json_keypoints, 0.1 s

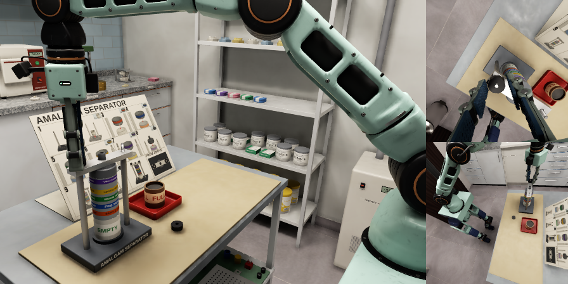R 597 267 252, 0 0 -100, 81 -59 0, 39. Base. Camera 25 579 502, 57 -75 -33, -79 -61 4
{"arm": {"points": [597.2, 267.1, 372.2, 573.6, 284.6, 252.1, 621.3, 250.0, 252.2]}, "base": [0.0, 0.0, 0.000]}

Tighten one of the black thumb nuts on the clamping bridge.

{"arm": {"points": [597.3, 267.0, 372.2, 568.1, 270.4, 252.1, 626.8, 264.3, 252.2]}, "base": [-0.1, -0.2, 0.000]}
